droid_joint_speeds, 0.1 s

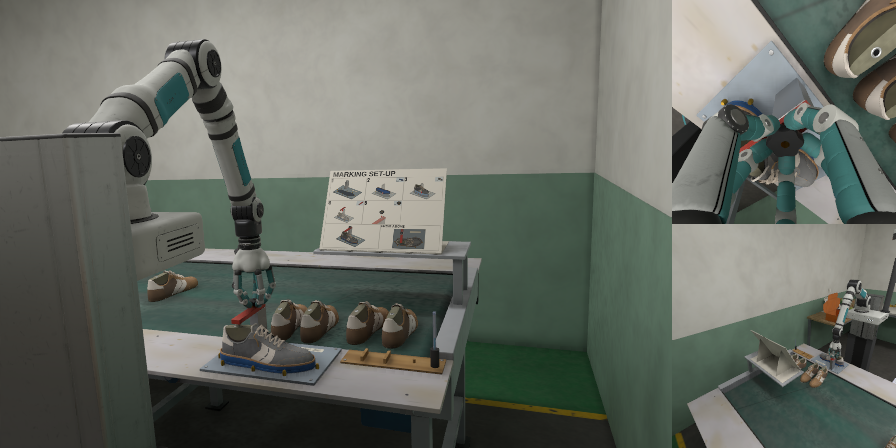R joints -3 53 102 0 26 98, 573 26 141, -1 0 -100, -9 -100 0, 28, tips 0 -21 145, 19 -12 146, 17 15 146, -10 20 146, -21 -3 146. Torso joints 892. Base. Camera -626 -634 578, 93 32 -17, 32 -95 -5

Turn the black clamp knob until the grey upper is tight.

[0.00, 0.00, 0.00, -0.01, 0.00, -0.26, 0.92, 0.000, -0.081, 0.062, 0.040, -0.129, 0.100, 0.120, 0.040, 0.110, -0.001, 0.139, 0.110, -0.120, 0.050, 0.120, 0.000, 0.000, 0.000, 0.00]
